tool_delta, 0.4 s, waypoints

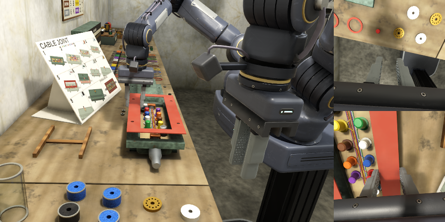R -77 328 846, 0 100 0, -100 0 -9, 37. L 132 211 337, -1 100 0, -24 0 97, 26. Base. Camera 427, 4 38 92, 100 -9 0

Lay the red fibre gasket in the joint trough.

R500500506500500500493 L500500500 B500500500
